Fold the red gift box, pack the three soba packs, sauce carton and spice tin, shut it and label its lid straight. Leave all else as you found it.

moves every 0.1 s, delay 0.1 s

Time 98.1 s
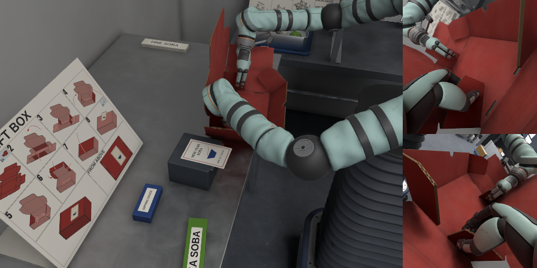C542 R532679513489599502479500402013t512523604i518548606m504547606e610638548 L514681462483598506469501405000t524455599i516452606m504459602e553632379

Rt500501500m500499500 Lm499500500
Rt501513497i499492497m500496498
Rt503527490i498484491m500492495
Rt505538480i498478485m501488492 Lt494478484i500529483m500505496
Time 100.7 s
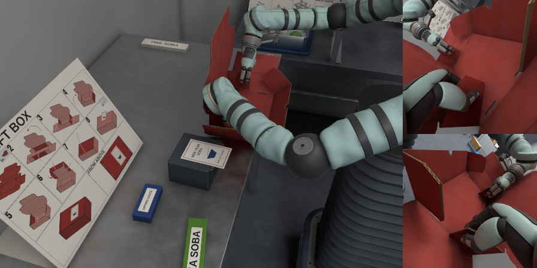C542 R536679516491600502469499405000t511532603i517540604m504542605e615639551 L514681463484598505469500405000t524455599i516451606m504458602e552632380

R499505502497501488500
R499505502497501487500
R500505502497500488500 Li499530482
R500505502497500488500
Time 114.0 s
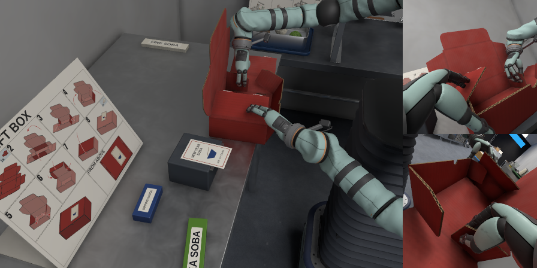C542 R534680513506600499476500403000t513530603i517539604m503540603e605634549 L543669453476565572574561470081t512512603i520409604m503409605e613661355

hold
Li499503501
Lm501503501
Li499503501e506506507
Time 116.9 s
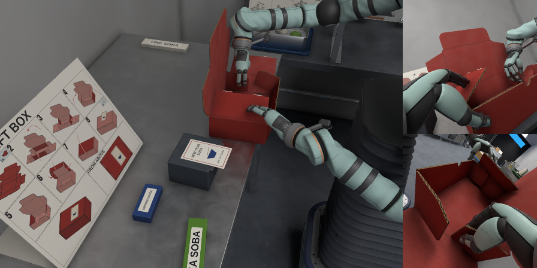C542 R534680513506600499476500403000t513530603i517539604m503540603e605634549 L543669453476565572574561470075t515498605i518410604m504409605e625669369

L496510506
L495511506
L496508504
Li500499500
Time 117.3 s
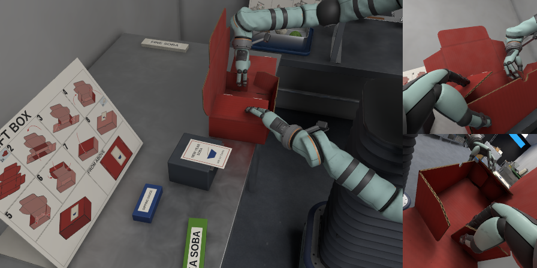C542 R534680513506600499476500403000t512530603i517539604m503540603e605634549 L542672454475565572573561470075t516498605i518412605m507408605e623669369

Li500501500
hold
Lt499498500
L498501499495505499500t500499500i500499500m499501501
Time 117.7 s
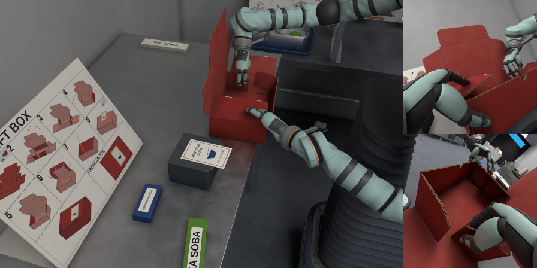C542 R534680513506600499476500403000t512530603i517539604m503540603e605634549 L541672454476565572573561470074t516498605i518414605m507408605e623669369

L498500496490511499500t500501500i500498499m500499500
L498498494487514499500i500497499
L498497493487515500500t499502500m500501500
L498497493487516500500t499502500e458471473
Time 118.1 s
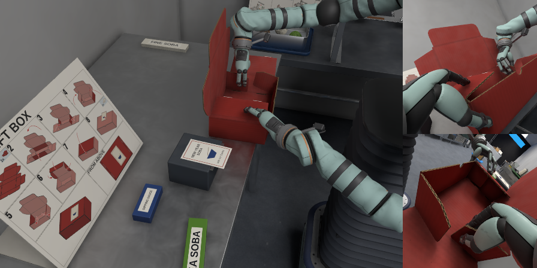C542 R534680513506600499476500403000t513530603i517539604m503540603e605634549 L541672452486574566567556451079t516500605i518411604m507406604e609661357

L498497493487516500500t499505500m500503501
L498496494488517500500t499510498m498505501
L497496494489517500500t498509499i500502501m497508502
L496496494490517501500m497509502
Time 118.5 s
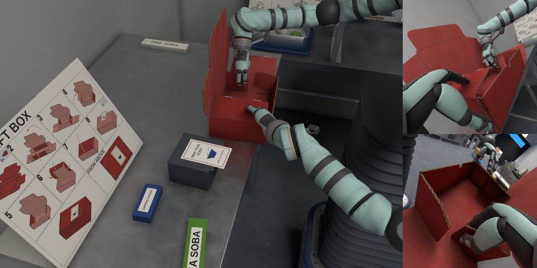C542 R534680513506600499476500403000t513530603i517539604m503540603e605634549 L540671449499585553551546428081t515507604i518409604m506404604e592647349

L496496495491517502500t498502500i500502501m497510502
L495497496492517502500i500502501m498511502
L494498497492518503500i500501500m499511502
L494499498493518504500m499511502
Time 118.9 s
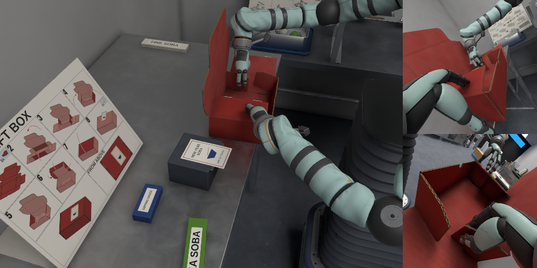C542 R534680513506600499476500403000t513530603i517539604m503540603e605634549 L538669446507590542529538412081t513511603i518411604m503407604e582639350

L494500498494518505500i500499500m500511502
L493500498494518505500m501511502
L493500499494518506500m501511502
L493500500495517507500m501511502
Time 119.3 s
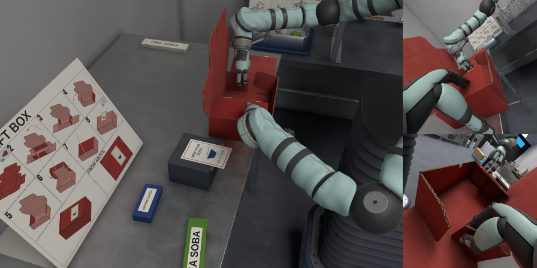C542 R534680513506600499476500403000t513530603i517539604m503540603e605634549 L534669445509594533502533406081t513510603i518411604m502409605e575637355

L494500500495517507500
L496501500496512505500
Lm502510501
hold
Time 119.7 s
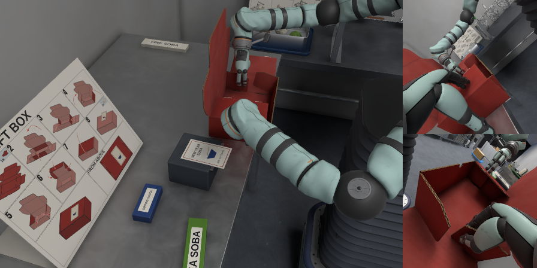C542 R534680513506600499476500403000t513530603i517539604m503540603e605634549 L532668445507596528480528406081t513510603i518411604m502411605e571635359

hold
L502502501499500500500t500496501i500507501m501508500
L502502502500500500500t500490501i500512501m501510500
L502502503501500499500t500488501i500514500m501513500
L502502503501500499500t500487500i500512500m500513501
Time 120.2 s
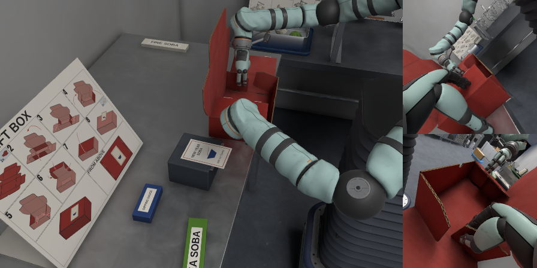C542 R534680513506600499476500403000t513530603i517539604m503540603e606634549 L532668445507596529481530406074t513504605i518420605m503415605e571636359

L502503503t500489500i500511500m500513501
L502503504501501500500t500495500i500507501m500513501
L501503504t500495500i500506500m500512500
L502503504500500499500t500495500i500503500m500501500
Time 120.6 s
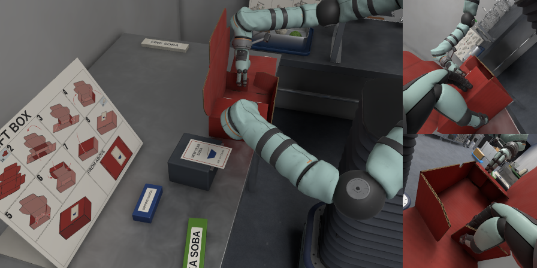C542 R534680513506600499476500403000t512530603i517539604m503540603e605634549 L532668447508594532480533408054t513492605i518428605m503423606e571637360

L502503504501500499500t501482497i500511499m500504499
L502503505t502467492i499521497m500510499
L502502506500500500500t503463486i499528493m501515497
L502503505501500500500t499514502i500499500m500503500
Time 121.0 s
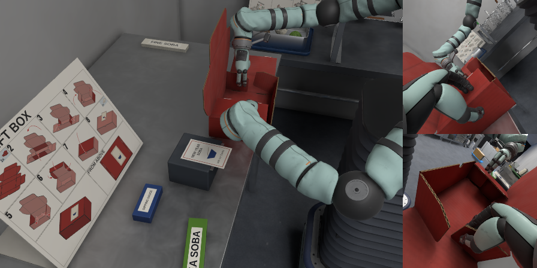C542 R534680513506600499476500403000t512530603i517539604m503540603e605634549 L533668449509593535481536409022t514468601i517436605m503431605e571638361

L502504505501500500500i501492501m500498501
L502504505501500499500i501487502
L503503508i501488502
L503502509501500500500i501495500
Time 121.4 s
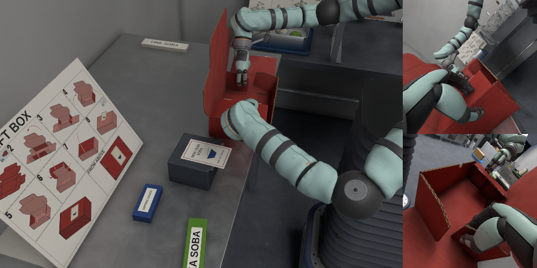C542 R534680513506600499476500403000t513530603i517539604m503540603e605634549 L533668450510592537481538410041t513486604i518432605m504434604e572639362

L503501509501500500500t500502500i500501500
L503502508i500503500m500497502
L502504505494501501500
L501506503488502502500i500502500m500497502
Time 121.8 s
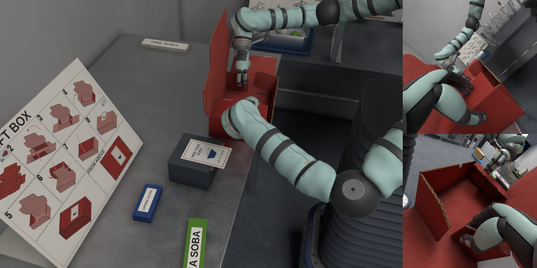C542 R534680513506600499476500403000t513530603i517539604m503540603e605634549 L534668453509592538481539410044t513489604i518431606m503433605e571639363

L501507503485502503500m500498502
L502508504484501503500
L502510504484500504500m500499501
L501511502484500504500m500501500
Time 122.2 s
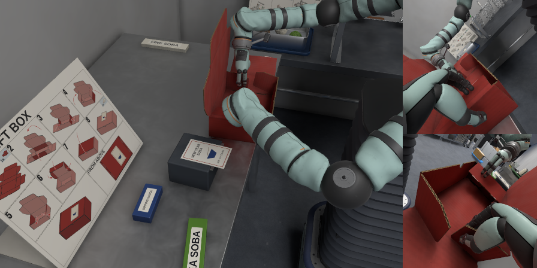C542 R534680513506600499476500403000t513530603i517539604m503540603e605634549 L534671454505598517478518404046t513489604i518432605m503429606e565634366

L500512498485500503500
L500512496487500503500m500502499
L500508497492500502500i499501500m500502499
Lm500503500
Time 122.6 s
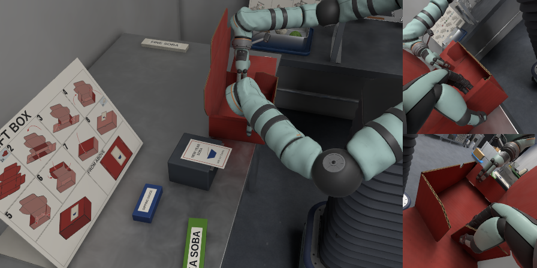C542 R534680513506600499476500403000t513530603i517539604m503540603e605634549 L534676453500600498477498403046t513489604i518431605m503430606e562631369

Lm500503500
L500501499499500500500i500502500
hold
Lt501493500i500499500m500499500
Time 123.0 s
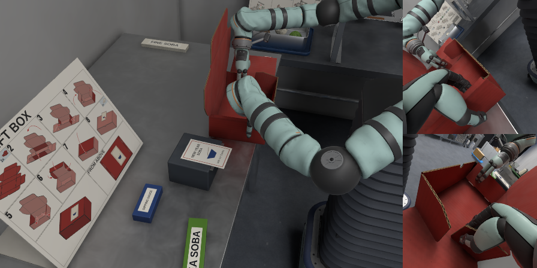C542 R534680513506600499476500403000t513530603i517539604m503540603e605634549 L534676453500600497478497403046t513489604i518431605m503430605e562631369

Lt502481500
Lt503472496
Lt505465488i500502500m500501500
Lt506465481i500513500m500514500
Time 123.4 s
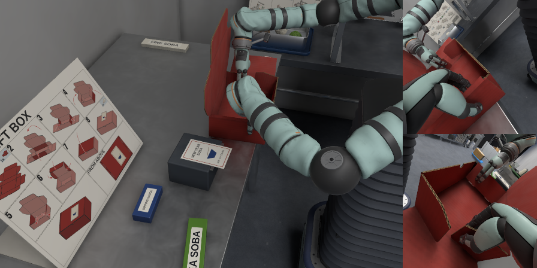C542 R534679513506600499476500403000t513530603i517539604m503540603e605634549 L534676452500600496478496403030t515471604i518429605m503428605e562631369

Lt505466478
Lt505467475
Lt504468473
Lt503469473
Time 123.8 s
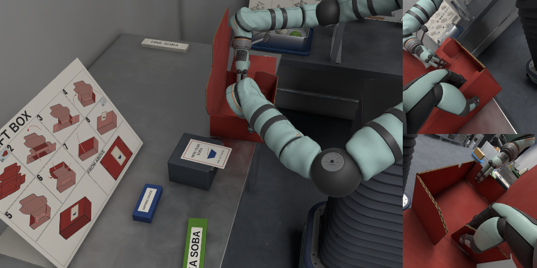C542 R534679513506600499476500403000t513530603i517539604m503539603e605634549 L534677451500600496477496403018t517462600i518431606m504431607e562631369

Lt503470472
Lt503470472
hold
Rt505535479i498478486
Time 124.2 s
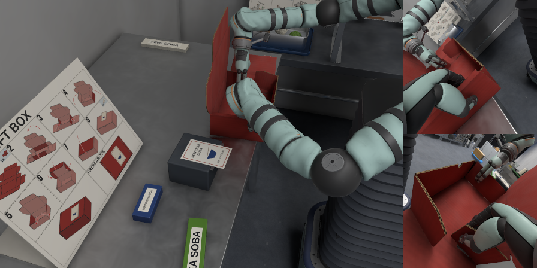C542 R534679513506600499476500403000t513530603i517539604m503539603e605634549 L534677451500600497477497403017t515460599i518430606m503430607e563631369

L501499504500500500500t502478484i500500499m500506497
L501499504505500499500t500493498i499511498m500512496
L501499503511499497500t502481490i499523495m500518494
L501499502515499497500t503475485i499526495m501519495
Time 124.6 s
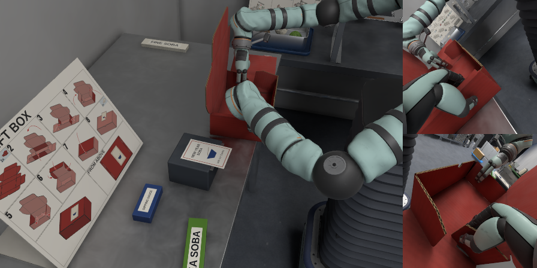C542 R534680513506600499476500403000t513530603i517540604m503539603e606634549 L534677452502600505477506403016t515463601i517434605m503434605e565633367

L501499500516499497500t504470480
L501499500516499497500t504468478m501512497
L500499501516499497500m500512497
L500499502516499498500t503471480
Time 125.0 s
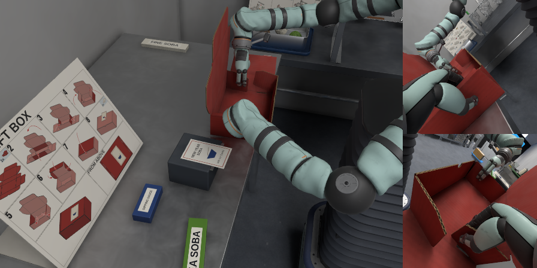C542 R534679513506600499476500403000t513530603i517540604m503539603e606634549 L534677451506596528479529407011t516459600i517436605m504436605e571640364

L500499502516499498500t503473482i500520494m500514496
L501499502516499497500
L501500502515499497500
L501499502510499498500
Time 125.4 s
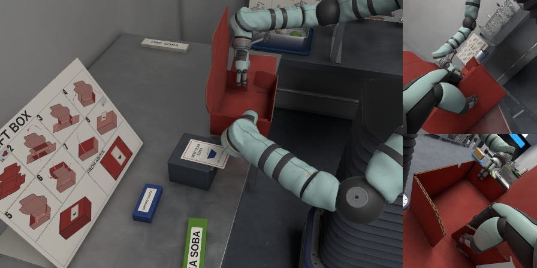C542 R534679513506600499476500403000t513530603i517540604m503539603e606634549 L534677451509587548481549415010t516459600i518437605m504436606e577647364

L501498503504500500500t503472480
L501497505496500502500
L501497506488500503500
L501497506484500504500
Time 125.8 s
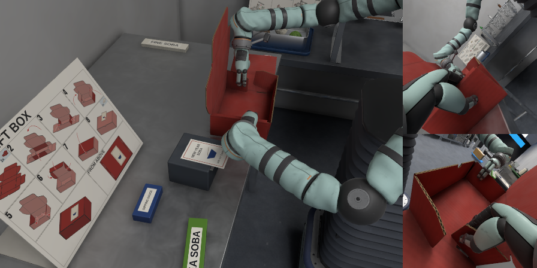C542 R534679513506600499476500403000t513530603i517540604m503539603e606634549 L534678451507591541480541411009t516459600i518437605m504437606e575645363

L501498506483500504500t503472479
L501500506483500504500
L501501506482500504500t504471478i499517496m500511497
L502503506481500504500
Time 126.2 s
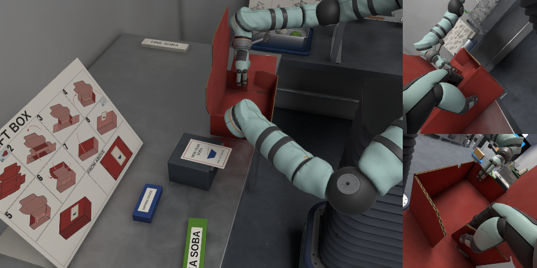C542 R534679513506600499476500403000t513530603i517540604m503539603e605634549 L534677451501599516478516404008t516459601i518439604m504438605e568636365

L502504506481500504500
L501505506481500504500
L501507506481500504500t503473482i500519495m500513496
L502508506480500504500
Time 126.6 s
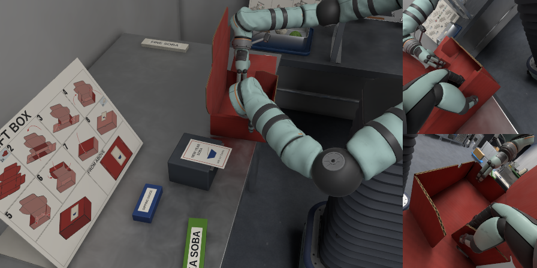C542 R534679513506600499476500403000t513530603i517540604m503539603e605634549 L534677452495599489477489403008t516461601i517440604m504440604e561629371

L502509505482500504500
L501509502492500502500t503470479i499516495
L500507500503499499500
L500506498509499497500
